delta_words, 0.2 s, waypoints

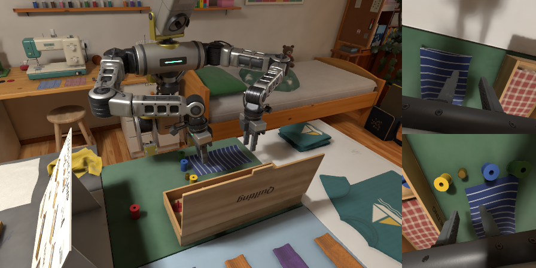R 18 561 736, 14 99 1, -39 4 92, 38. L 206 560 818, 2 100 -4, 39 -4 -92, 38. Base. Camera 648, 1 53 85, 100 -3 0

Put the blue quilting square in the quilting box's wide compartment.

R left 39 down 20 away 93 tipnear 2 tipleft 3 L left 41 down 20 away 92 tipaway 2 tipleft 1 B500500500
